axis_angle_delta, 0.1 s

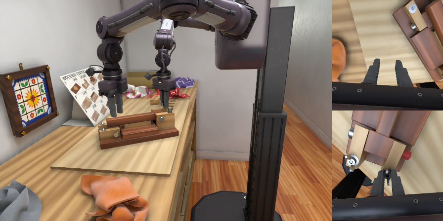R 369 48 952, 0 0 -100, 81 -58 0, 13. L 495 333 1010, 0 -1 -100, -23 -97 1, 31. Base. Camera 176 1091 1279, 17 -93 -32, -99 -16 -4

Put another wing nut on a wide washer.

right position: -0.1 0.0 -0.2; rotation: 0.00 -0.01 -1.00 28.5; gripper: 0.0
left position: 0.0 0.0 0.0
base: 0.0 0.0 0.0
